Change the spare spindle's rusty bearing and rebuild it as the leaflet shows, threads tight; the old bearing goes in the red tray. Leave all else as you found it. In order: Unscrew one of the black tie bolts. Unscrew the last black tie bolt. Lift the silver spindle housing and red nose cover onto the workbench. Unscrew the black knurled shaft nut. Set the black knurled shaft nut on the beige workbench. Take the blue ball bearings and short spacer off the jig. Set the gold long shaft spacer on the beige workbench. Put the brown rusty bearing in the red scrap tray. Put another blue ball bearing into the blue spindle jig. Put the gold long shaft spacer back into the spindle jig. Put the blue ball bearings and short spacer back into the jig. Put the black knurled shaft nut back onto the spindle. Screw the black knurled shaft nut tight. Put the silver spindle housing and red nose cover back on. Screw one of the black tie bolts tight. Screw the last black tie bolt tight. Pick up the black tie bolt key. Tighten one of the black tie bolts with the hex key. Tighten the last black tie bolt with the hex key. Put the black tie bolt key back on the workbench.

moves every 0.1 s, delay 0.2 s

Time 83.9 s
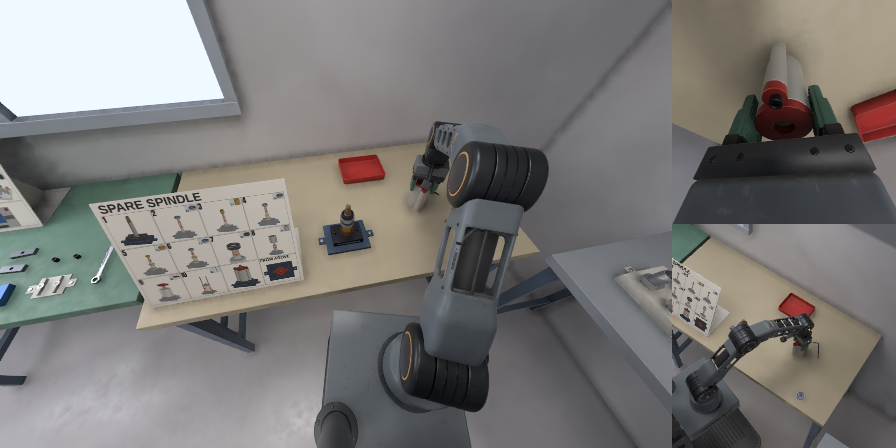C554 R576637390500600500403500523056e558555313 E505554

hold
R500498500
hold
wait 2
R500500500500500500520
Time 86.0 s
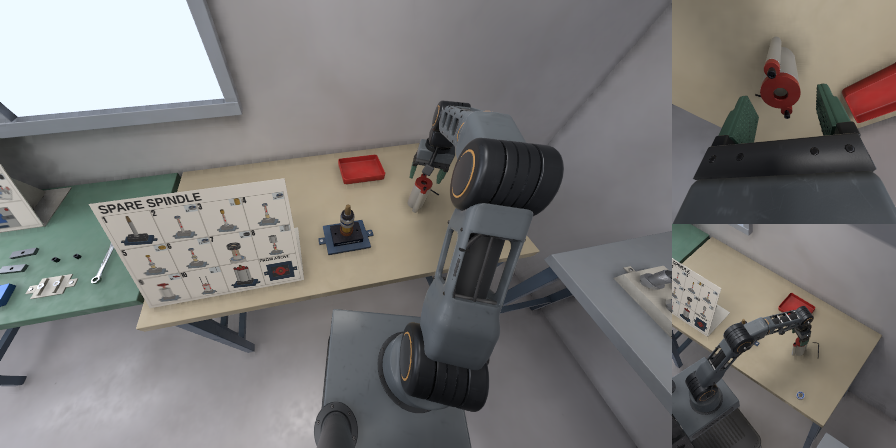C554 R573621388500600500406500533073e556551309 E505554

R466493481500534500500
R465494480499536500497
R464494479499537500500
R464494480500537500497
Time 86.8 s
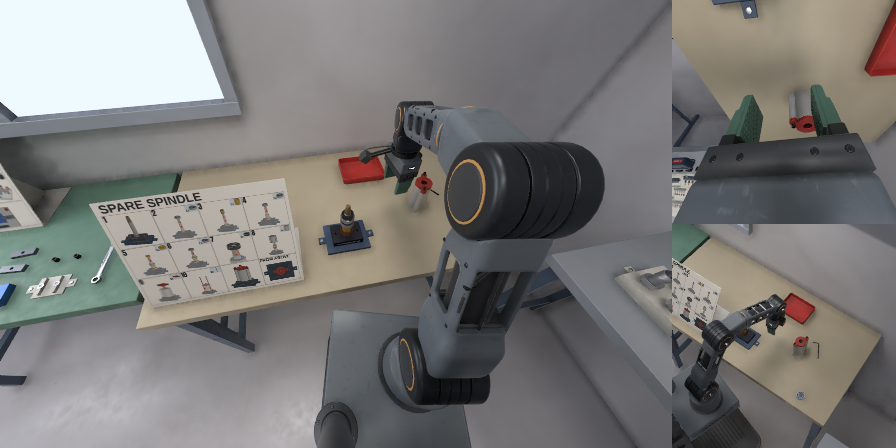C554 R543615372501600500479500598057e545540292 E505554

R465494480500537501500
R465494480500537500497
R465494481500536500500
R467495481500534500497
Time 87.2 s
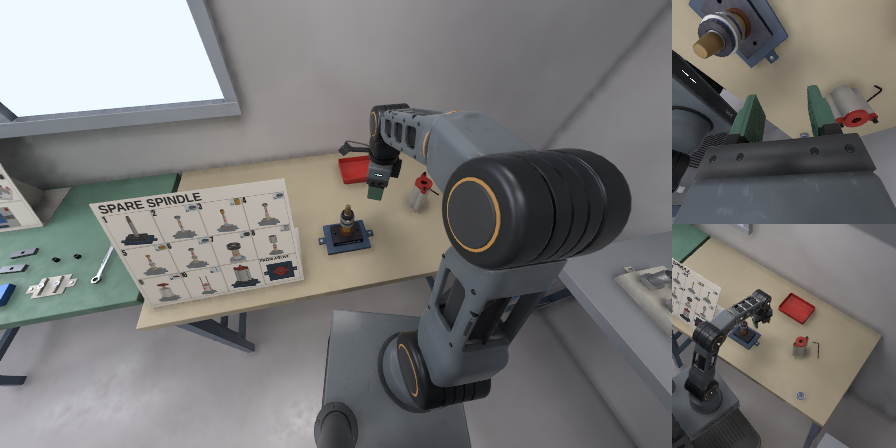C554 R530612364500600500527500596054e542537284 E505554

R471499483500530501500
R475504486500526501500
R482512490500520500500
R487520493500514500500
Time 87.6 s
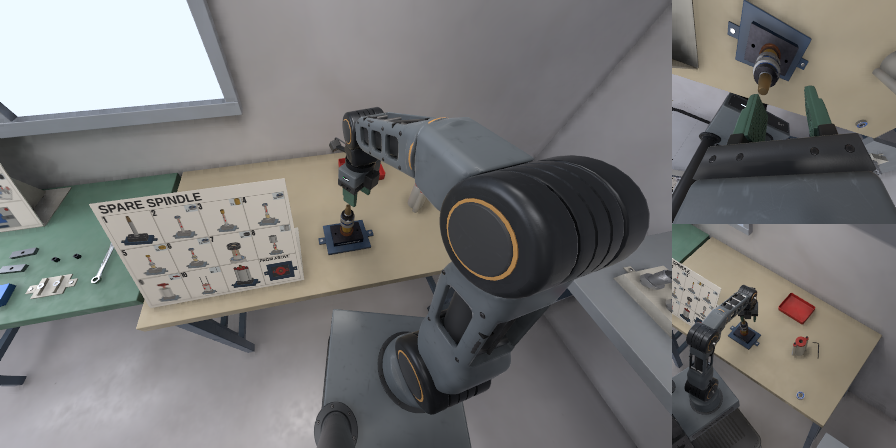C554 R515611355500600500573499569048e540535279 E505554

R494527496500507501500
R499529499
R500524500
R500517500500500500477
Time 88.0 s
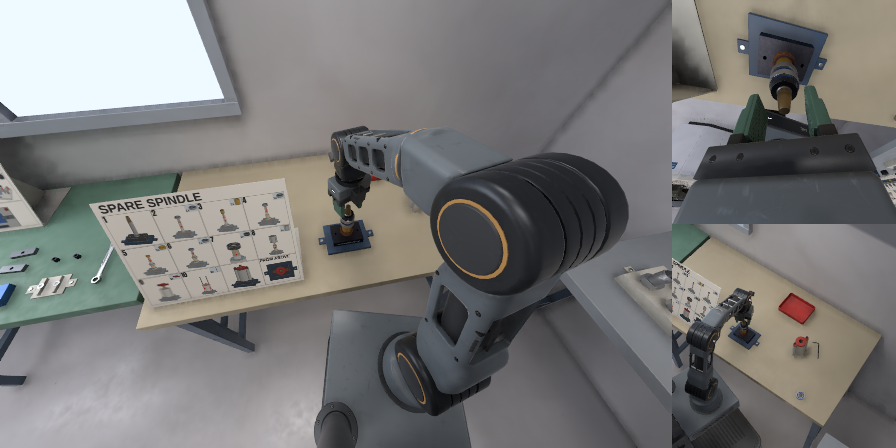C554 R510618353500600500584500555048e538536280 E505554

R500508500
R500502500
R500500500
hold
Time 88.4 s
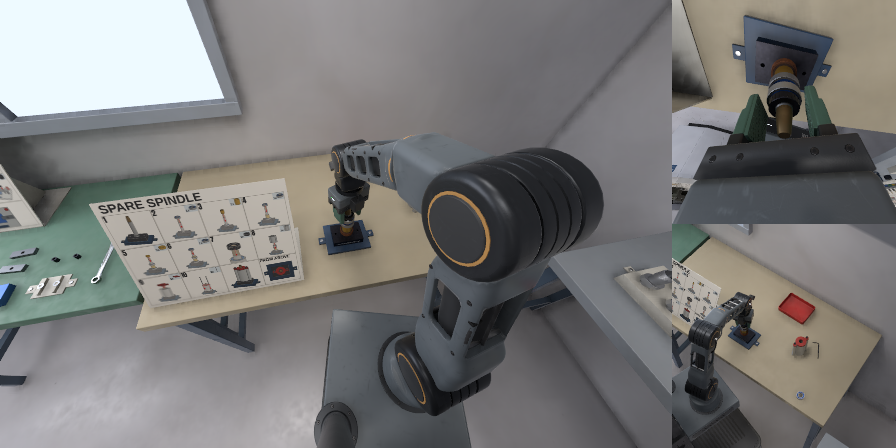C554 R510626353500600500584500555047e537537283 E505554

hold
hold
hold
R500500500500477500500
R500500500500453500500
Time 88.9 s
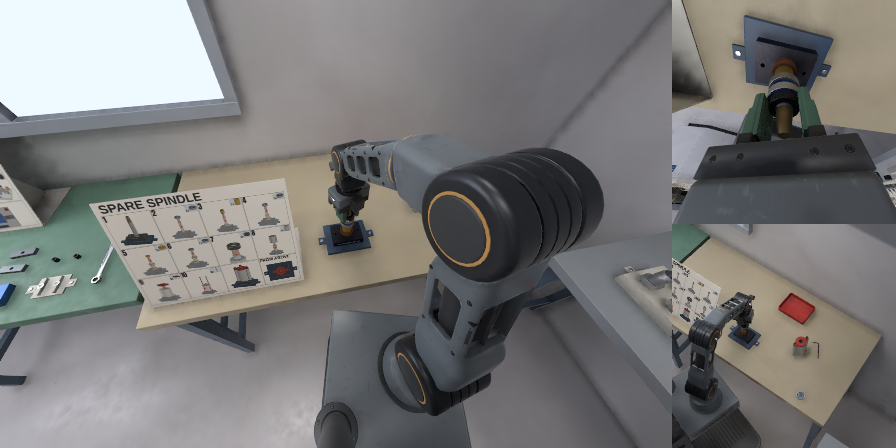C554 R510626353500600500584500555034e537537283 E505554

R500500500499443500500
R500500500499443500500
R500500501500444500500
R500500501500444500500
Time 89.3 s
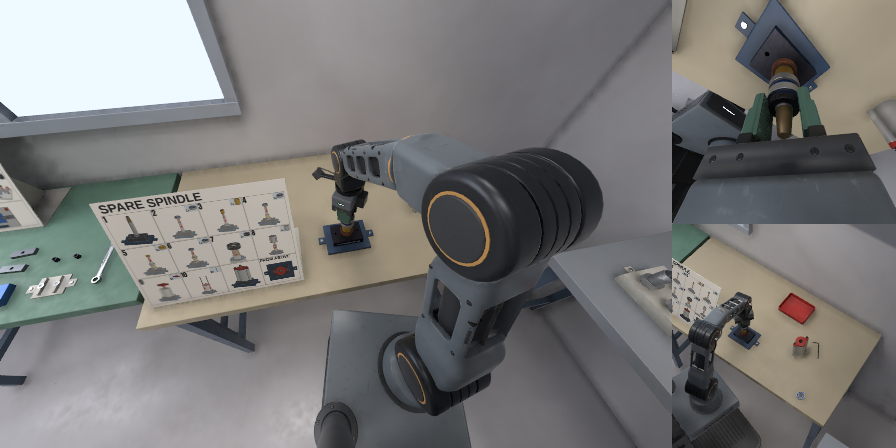C554 R510626353500600500534500594034e537537283 E505554

R500500501500443500500
R500500501500443500500
R500500502499444500500
R500500502499444500500
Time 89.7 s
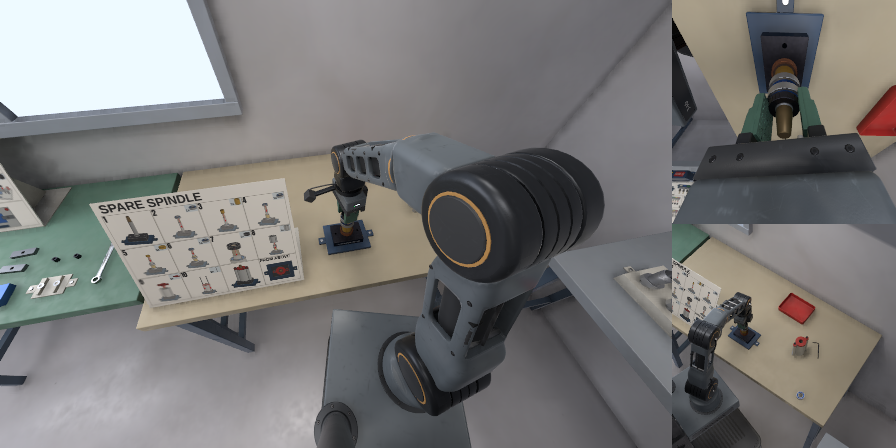C554 R510626353500600500453500588034e537537283 E505554

R500500502500444500500
R500500502500443500500
R500500502500443500500
R499500502500443500500
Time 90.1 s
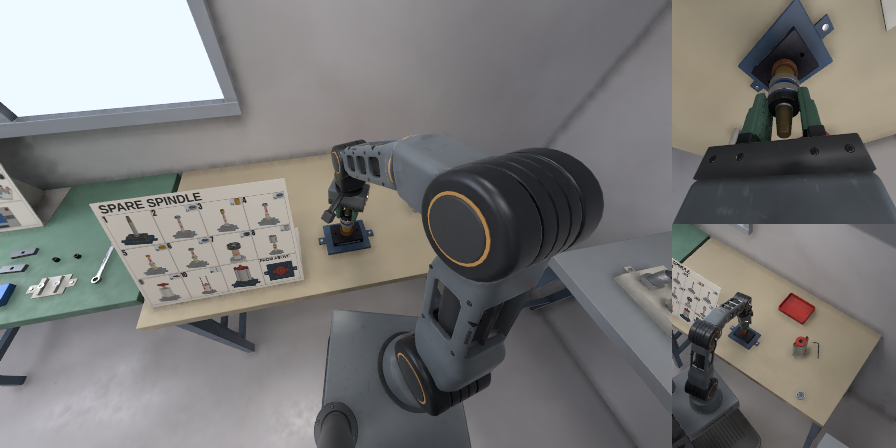C554 R510626352500600500403500525034e537537283 E505554

R499500502500444501500
R499500502500444501500
R499500502500444501500
R499500502500444501500
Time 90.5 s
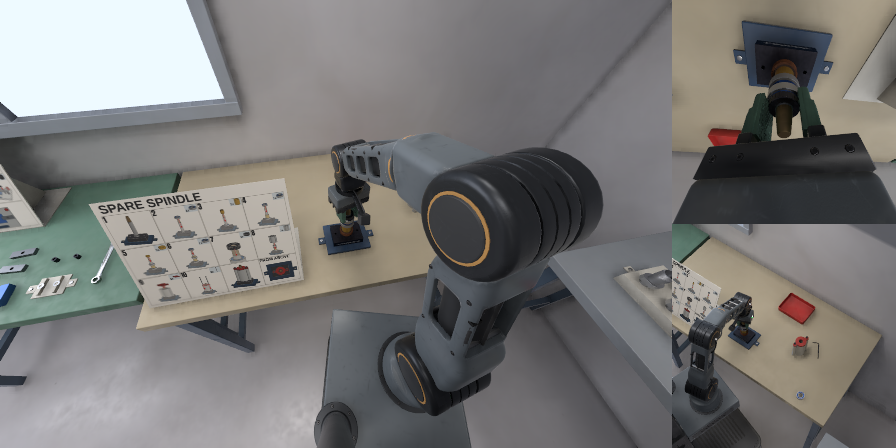C554 R510626352501600499417500444034e536537283 E505554

R498500502500444501500
R498500502500444501500
R498500501500444501500
R498500501500444501500
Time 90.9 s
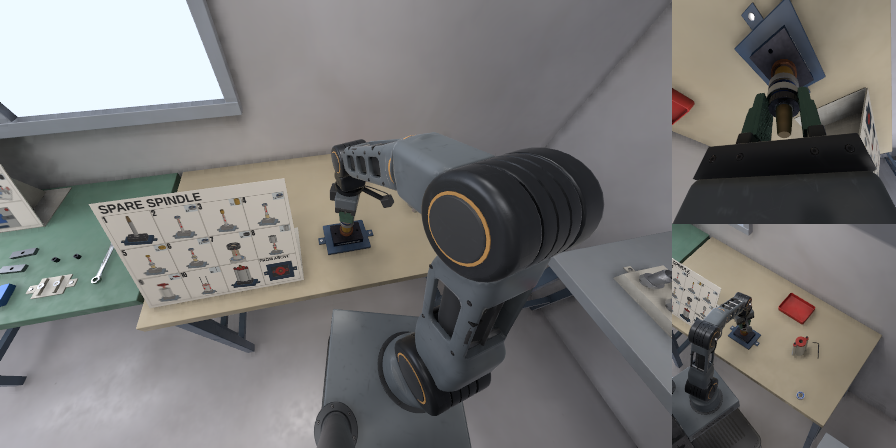C554 R510626353501600500486500401034e536537283 E505554

R498500501500445500500
R498500501500443500500
R498500501499444500500
R499500500499444500510
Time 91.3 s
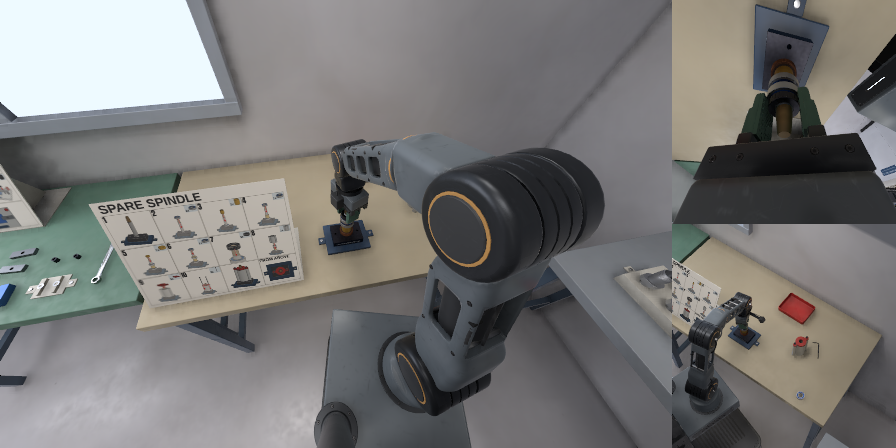C554 R510626353501600500564500423034e536537283 E505554

R499500500500444500508
R499500500500450500500
R499500500500490500500
R500500500500532500500
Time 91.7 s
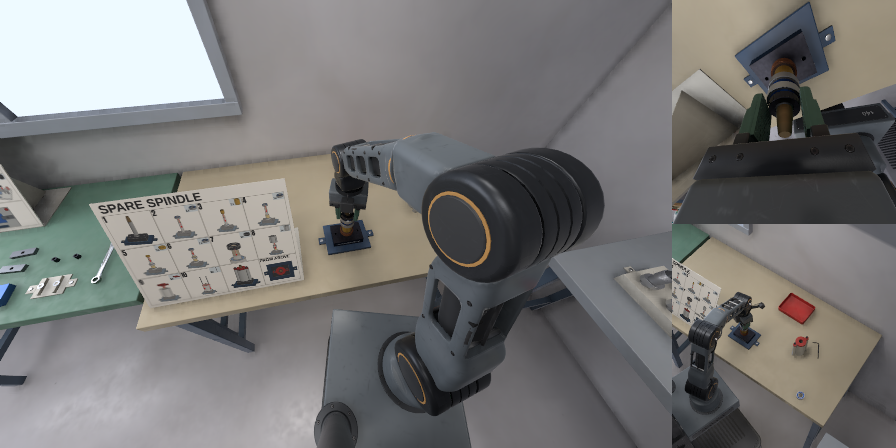C554 R510626353500600500600500495043e537537283 E505554

R500500500500552500500
R501500500500557500500
R500500500500556500500
R500500500500556500500
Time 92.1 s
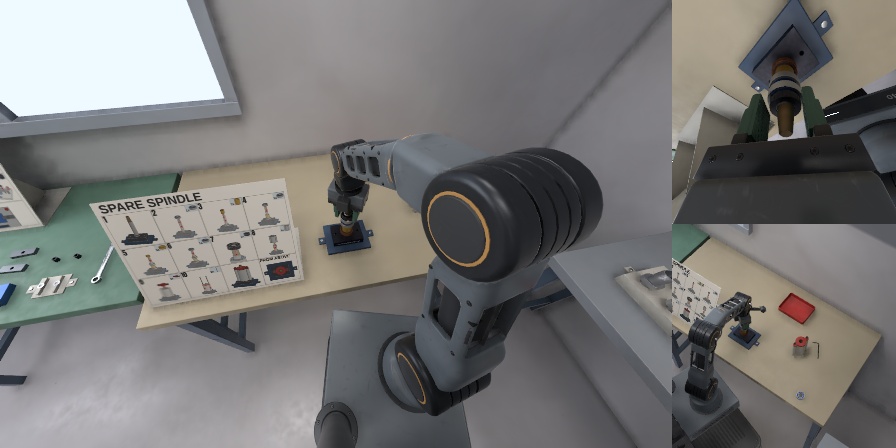C554 R510626353500600500588500453042e537537283 E505554

R500500500500556500500
R500500500500557500500
R500500500500556500500
R500500500500556500500
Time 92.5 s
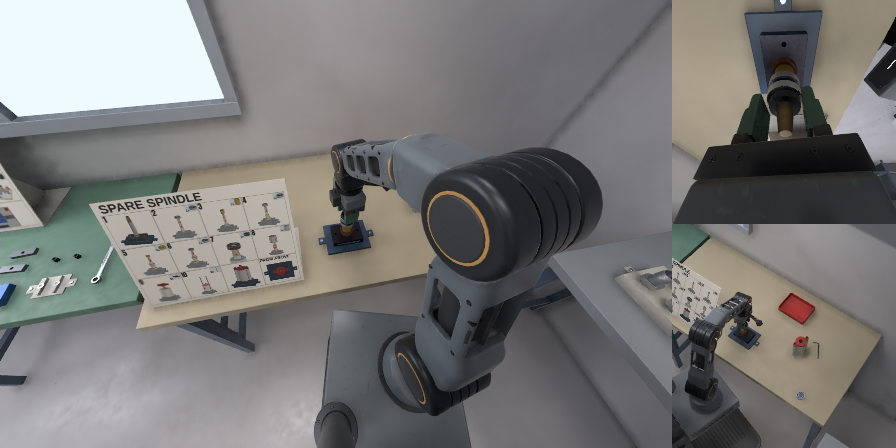C554 R510626353500600500524500403042e537537283 E505554

R500500500500556500500
R500500500500557500500
R500500500500556499500
R500500500500556499500
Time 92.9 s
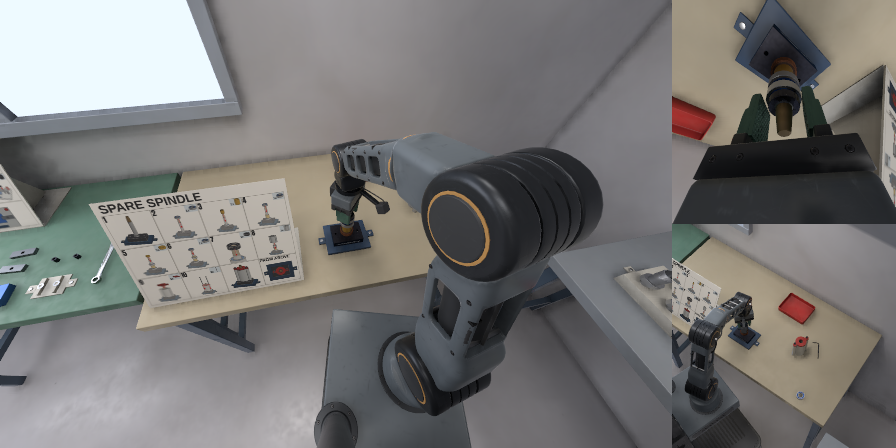C554 R510626353500600500453500412042e537537283 E505554

R500500500501556500500
R500500500501555500500
R500500500500556500500
R500500500500556500500
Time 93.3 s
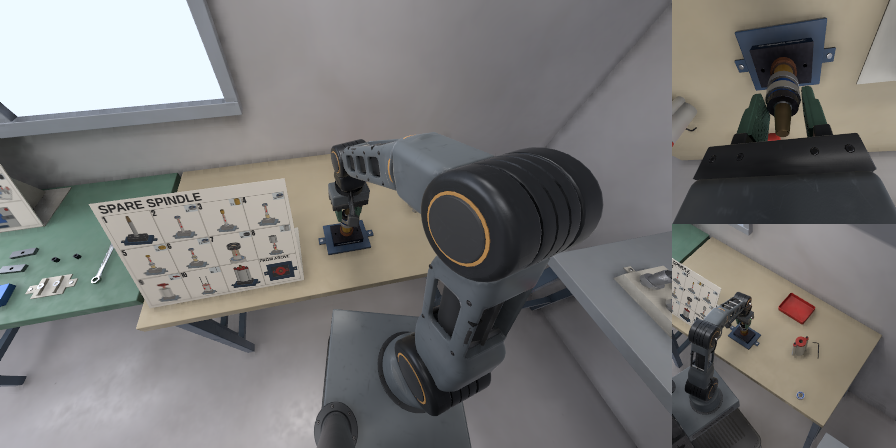C554 R510626353500600500401500486042e537537283 E505554

R501500500500557500500
R501499500500556500500
R500500500500556500500
R500500500501556500500
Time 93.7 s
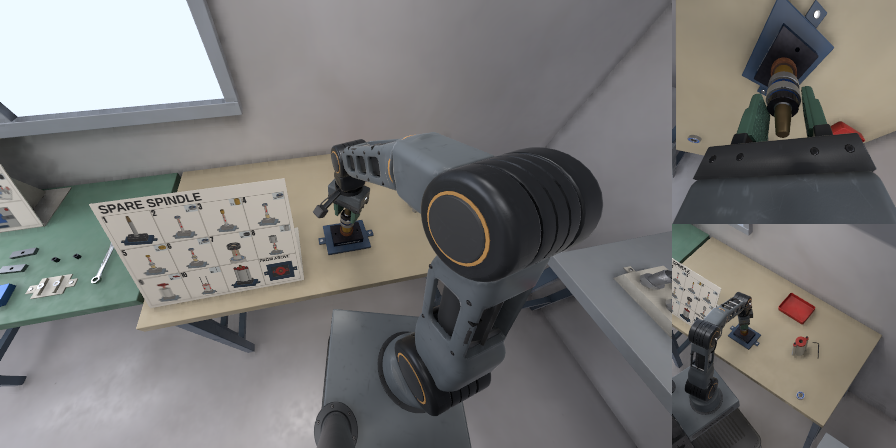C554 R510626353500600500423500564042e537537283 E505554

R500500500501556500500
R500500500500556500500
R500500500500556500500
R500500500500556500483
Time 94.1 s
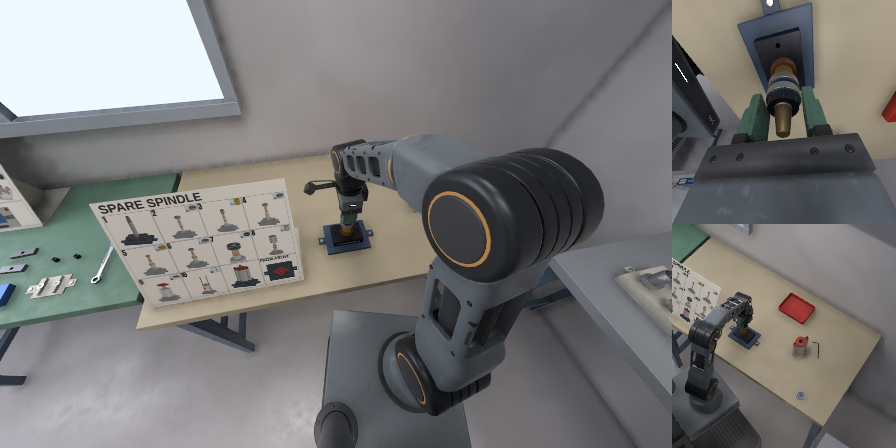C554 R510626353500600500496500600042e537537283 E505554

R500500500500557500500
R500500500500553500500
R500500500500533500500
hold
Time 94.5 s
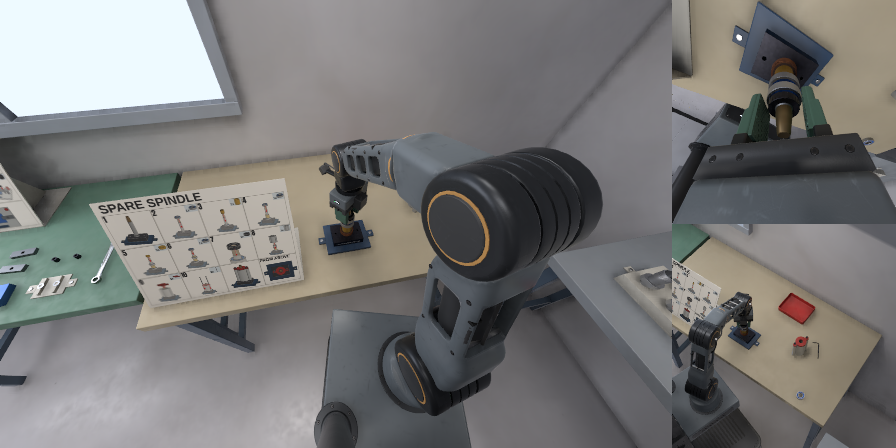C554 R510626353500600500571500571042e537537283 E505554

hold
hold
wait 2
R500499500500477500500
R500499500500454500500
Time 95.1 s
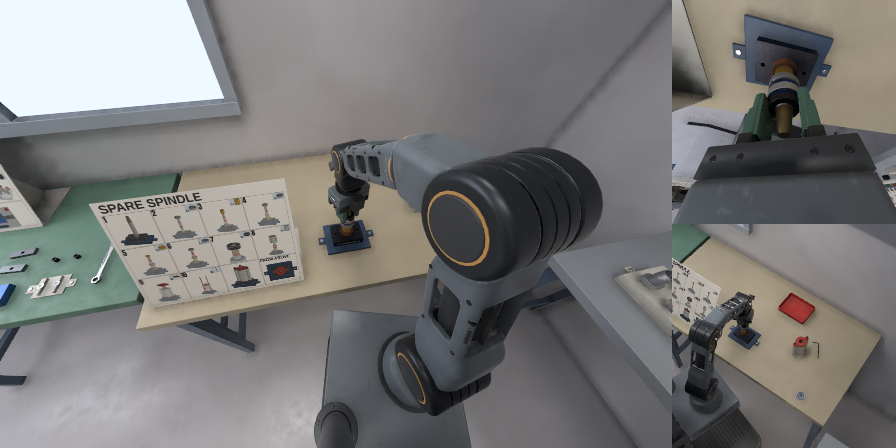C554 R510626353500600500583500555034e537537283 E505554

R500499500500445500500
R500499500500444500500
R500499501500444500500
R500499501500444500500
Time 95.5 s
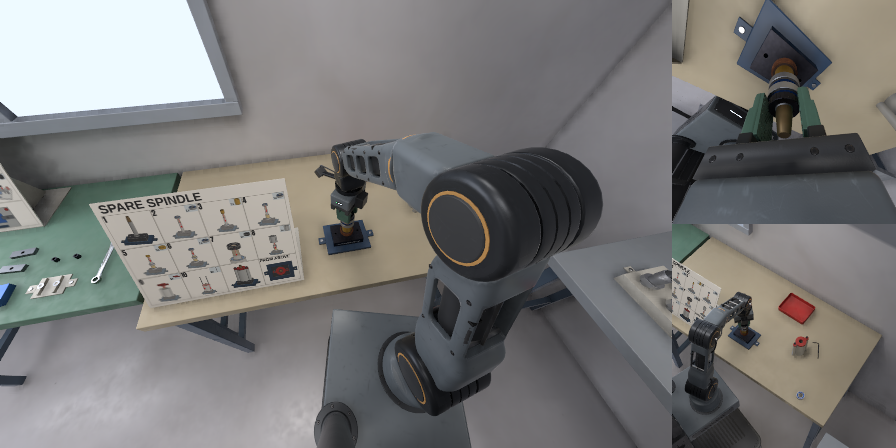C554 R510626353500600500543500590034e537537283 E505554

R501499501500443500500
R501499501500444501500
R500499502500444500500
R500500502500443500500
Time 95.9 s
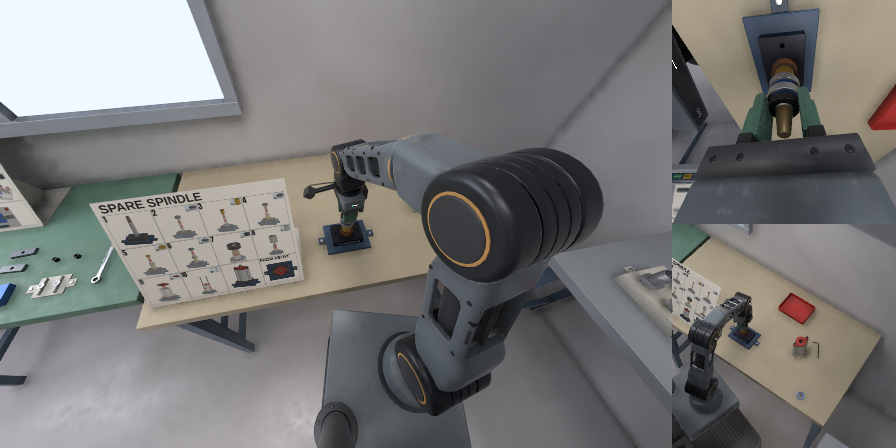C554 R510626353501600500462500593034e537537283 E505554

R500500502500443500500
R500499502500444500500
R500499502500444500500
R499499502500444500500
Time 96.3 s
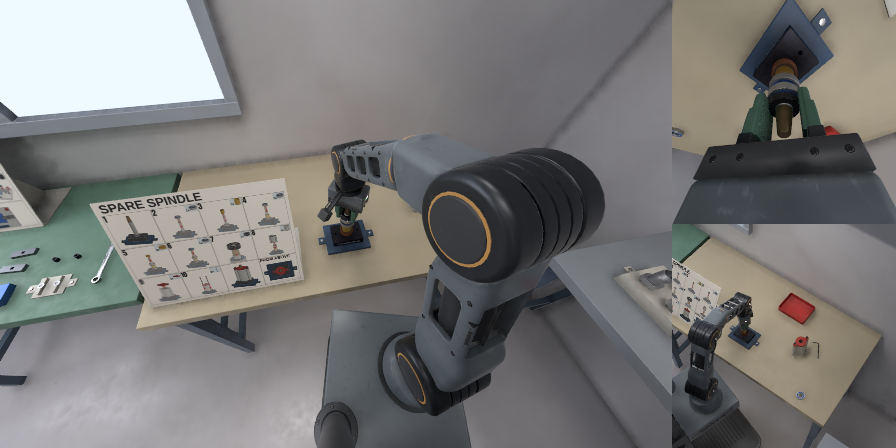C554 R510626352500600500406500534033e537537283 E505554

R499499503500444500500
R499500503500443500500
R499500502500444500500
R499499502500444501500
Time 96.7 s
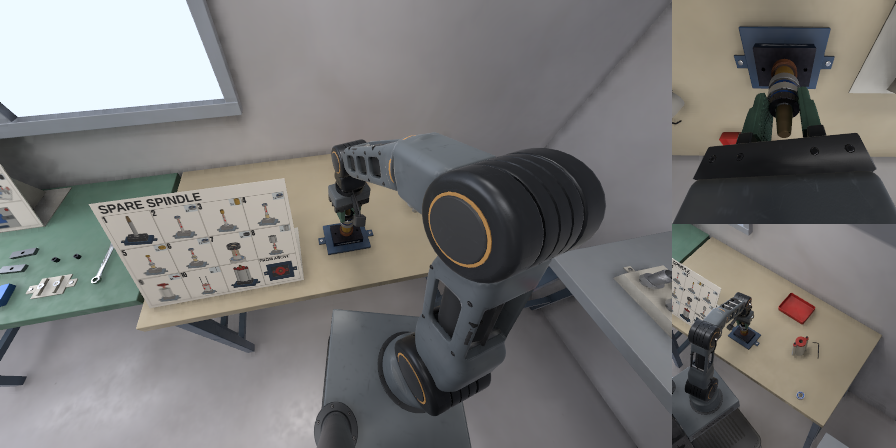C554 R510626352500600500412500453033e536537283 E505554

R498499502500444501500
R498499502500443501500
R498499502500443501500
R498499501500444501500
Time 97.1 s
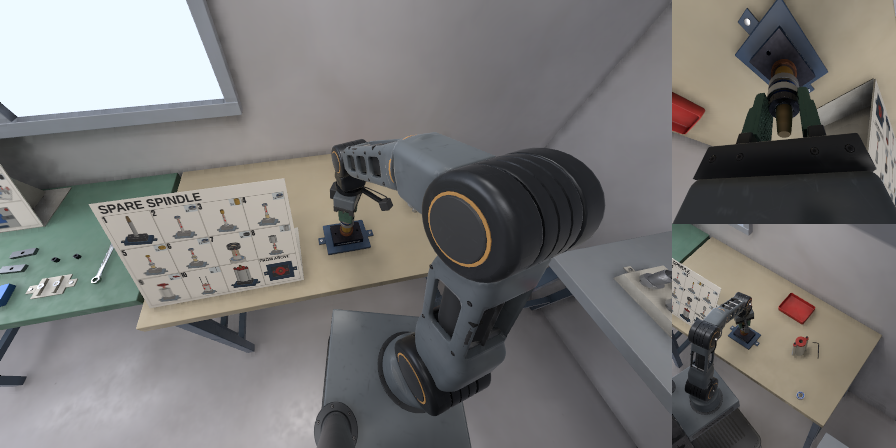C554 R510626353501600500475500403033e537537283 E505554

R498499501500445501500
R498499501500444501500
R498499500499443500500
R498499500499444500510
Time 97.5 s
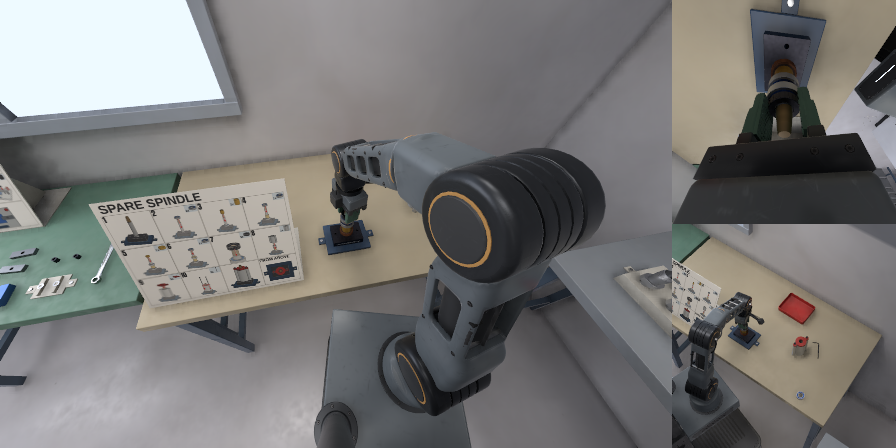C554 R510626353500600500555500416033e537537283 E505554

R499499500499444500509
R499499500500451500500
R499499500500490500500
R499500500500532500500
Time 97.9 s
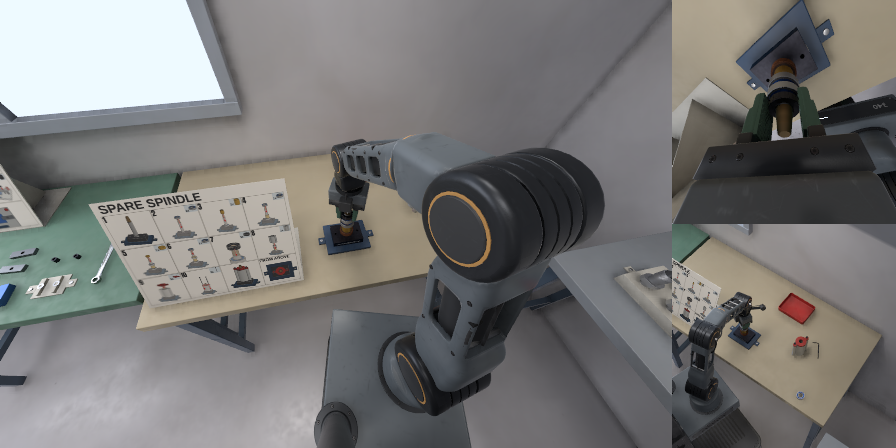C554 R510626353500600500599500485033e537537283 E505554

R500500500499553500500
R500500500500556500500
R500500500500556500500
R500500499500556500500
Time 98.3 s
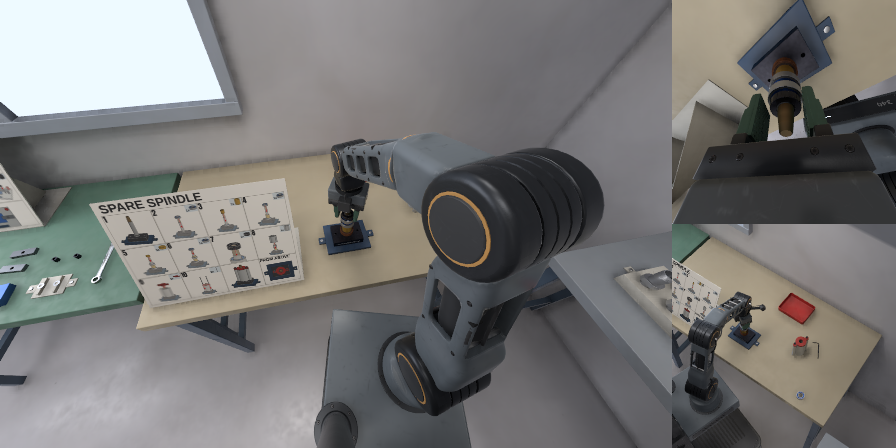C554 R510626353500600500592500461042e537537283 E505554

R501500500500556500500
R500500500500556500500
R500500500500556500500
R500500500500556500500
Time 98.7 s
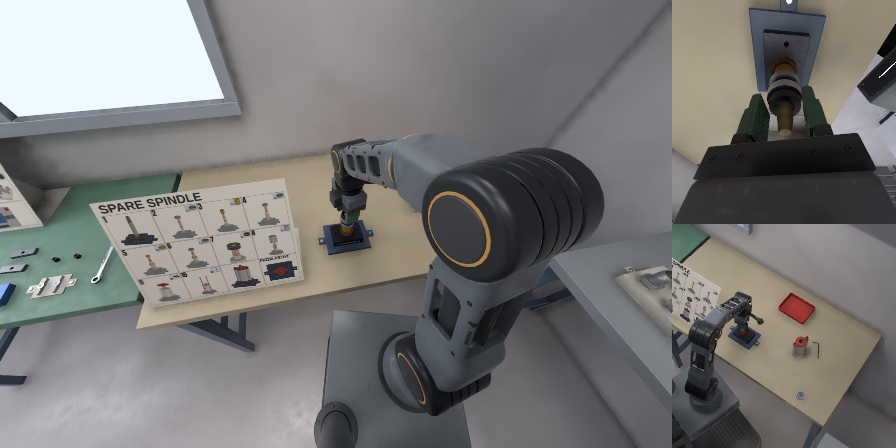C554 R510626353500600500533500406042e537537283 E505554

R500500500500557500500
R500500500500556500500
R500500500500555500500
R500500500500556500500
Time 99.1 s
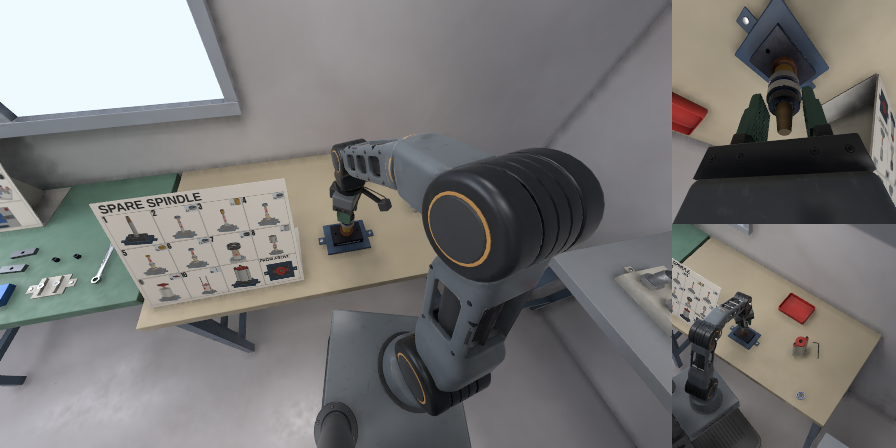C554 R510626353500600500452500412042e537537283 E505554

R500500500500557500500
R500500500500556500500
R500500500500556500500
R500500500500556500500
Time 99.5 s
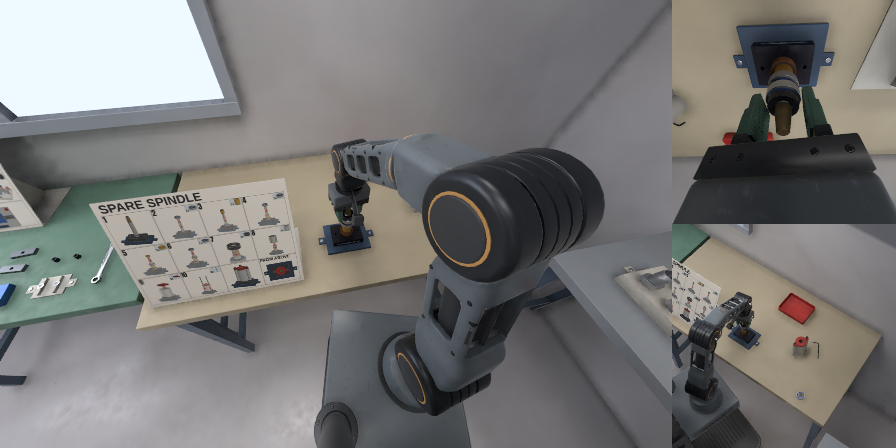C554 R510626353500600500406500466042e537537283 E505554

R500500500500556500500
R500500500500556500500
R500500500500556500500
R500500500500556500500
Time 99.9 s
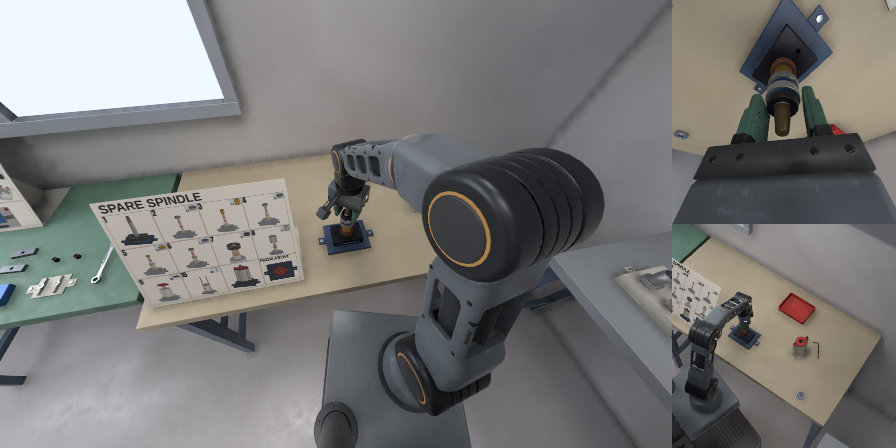C554 R510626353500600500417500556042e537537283 E505554

R500500500500556500500
R501500500500556500500
R501500500500556500500
R500499500500555499483
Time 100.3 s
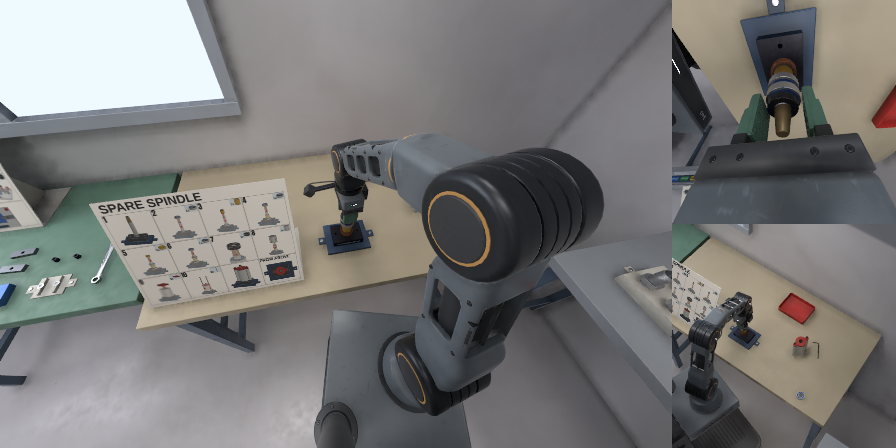C554 R510626353500600500486500599042e537537283 E505554

R500499500500556499500
R500500500500552500500
R500501500500533500500
R500500500500512500500
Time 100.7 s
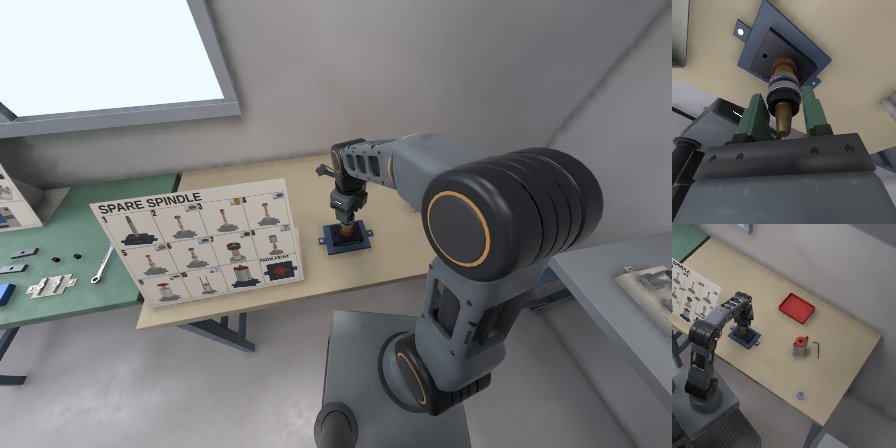C554 R510626353500600500564500577042e537537283 E505554

hold
hold
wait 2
R500500500500477500490
R500500500500454500500
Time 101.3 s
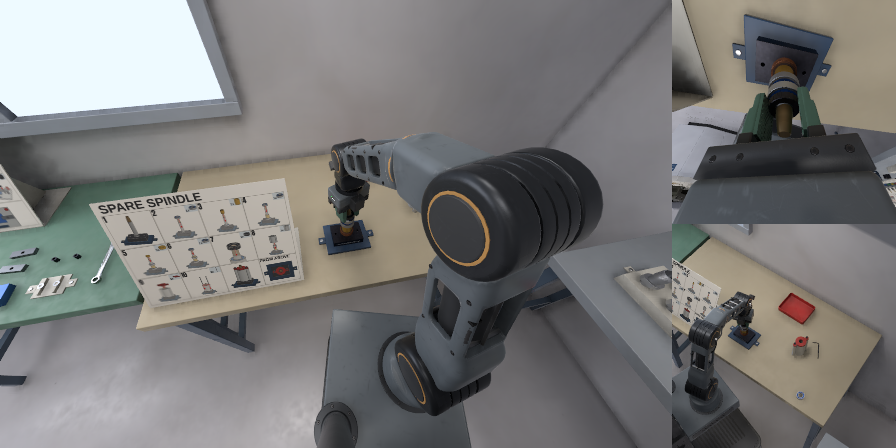C554 R510626353500600500584500555033e537537283 E505554

R500500500500444500500
R500500500500444500500
R500500501500444500500
R500500501500444501500
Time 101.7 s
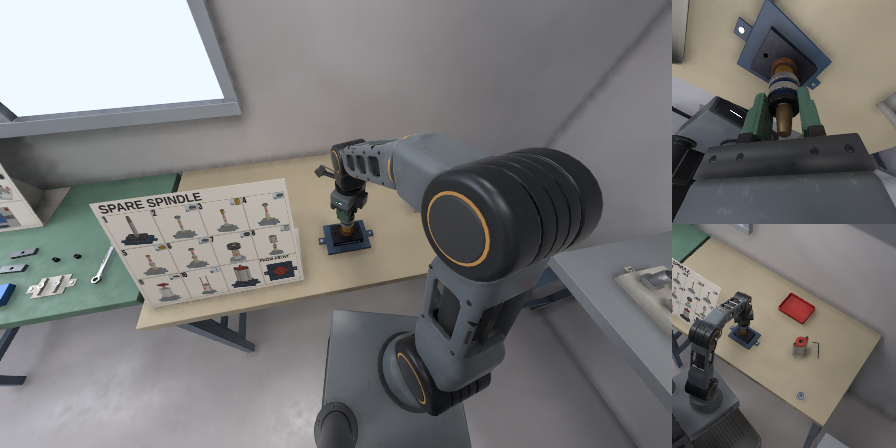C554 R510626353500600500543500590033e537537283 E505554

R500500501500444501500
R500499501500444500500
R500500502500443500500
R500500502500443500500
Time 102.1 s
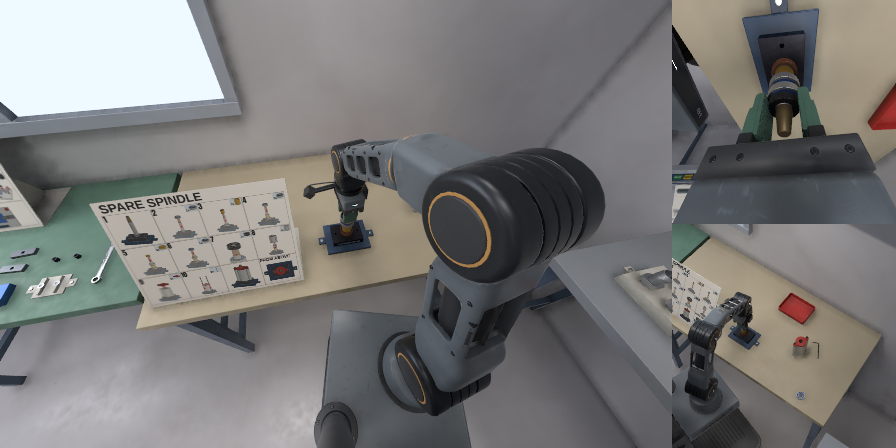C554 R510626353500600500463500593033e537537283 E505554

R500500502500444500500
R500500502499444500500
R500500502499444500500
R499499502500444500500
